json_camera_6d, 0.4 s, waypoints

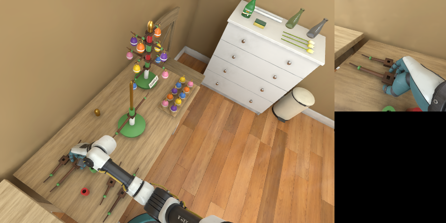R -421 242 827, -38 77 51, -83 -53 16, 28, tips 15 17 124, 15 76 126, 6 43 74, -10 40 66, -22 39 60. Base. Camera 904, 16 -51 -84
{"arm": {"position": [-0.421, 0.242, 0.827], "rotation": [-0.397, 0.365, -0.842, -0.834, -0.527, 0.164], "gripper": 0.028, "thumb": [0.015, 0.017, 0.124], "index": [0.015, 0.076, 0.126], "middle": [0.006, 0.043, 0.074], "ring": [-0.010, 0.040, 0.066], "little": [-0.022, 0.039, 0.060]}, "base": [0.000, 0.000, 0.000]}

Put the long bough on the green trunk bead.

{"arm": {"position": [-0.421, 0.242, 0.827], "rotation": [-0.397, 0.365, -0.842, -0.834, -0.527, 0.164], "gripper": 0.018, "thumb": [0.015, 0.023, 0.124], "index": [0.015, 0.067, 0.126], "middle": [0.007, 0.043, 0.074], "ring": [-0.010, 0.040, 0.066], "little": [-0.021, 0.039, 0.059]}, "base": [0.000, 0.000, 0.000]}
